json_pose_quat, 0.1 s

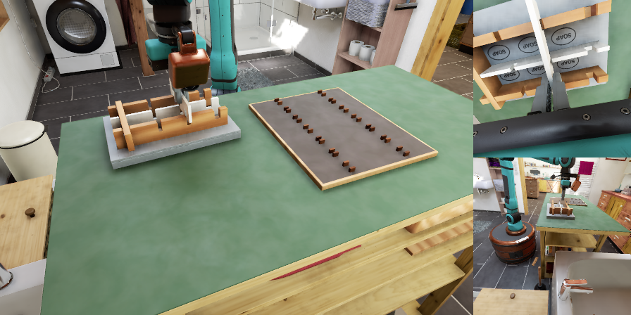R 672 -38 958, 1 0 -100, -46 89 -1, 5. Base. Camera 1261 112 1253, -79 -4 -62, -5 100 0
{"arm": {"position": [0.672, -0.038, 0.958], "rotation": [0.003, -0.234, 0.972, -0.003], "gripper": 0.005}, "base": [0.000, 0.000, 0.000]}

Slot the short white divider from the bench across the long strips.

{"arm": {"position": [0.672, -0.038, 0.950], "gripper": 0.000}}
